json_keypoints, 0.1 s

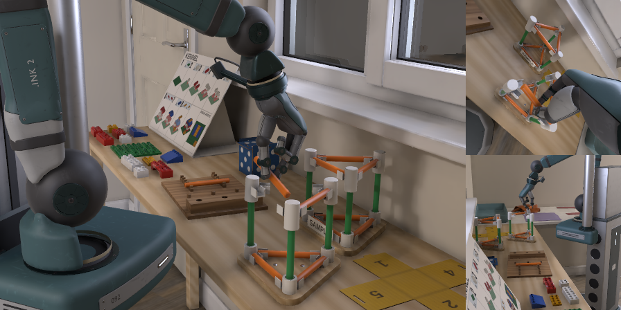R 293 234 945, -13 -27 -95, 58 76 -30, 1, tips 15 35 124, 16 57 125, 7 45 63. Base. Camera 611 -664 1248, -38 88 -28, 92 40 0
{"arm": {"points": [308.6, 266.9, 1059.7, 287.3, 226.1, 948.4, 299.4, 241.7, 942.3], "thumb": [15.3, 35.3, 124.1], "index": [16.4, 57.2, 125.3], "middle": [6.8, 44.8, 63.1]}, "base": [0.0, 0.0, 0.000]}

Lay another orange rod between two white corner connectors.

{"arm": {"points": [308.0, 266.5, 1049.6, 286.5, 226.1, 938.2, 298.2, 241.2, 932.3], "thumb": [16.5, 45.1, 120.9], "index": [17.7, 47.8, 122.0], "middle": [6.8, 45.5, 62.2]}, "base": [0.1, 0.0, 0.000]}
